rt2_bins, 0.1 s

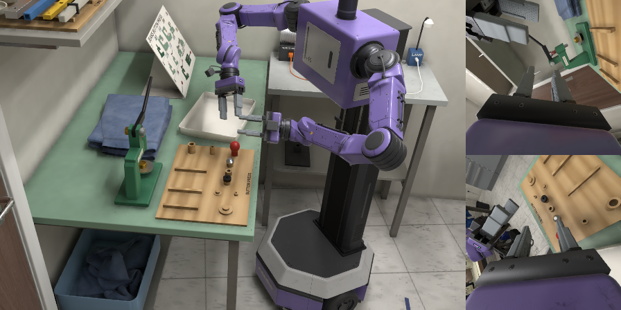R 430 -42 180, 23 65 -72, 54 -70 -46, 52. L 435 57 198, 86 -50 3, 35 55 -76, 36. Base. Camera 1031 1259 1027, -35 -74 -58, -91 41 3

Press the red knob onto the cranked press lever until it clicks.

0 123 126 121 121 116 130 115 128 128 128 128 128 128 157 128 128 128
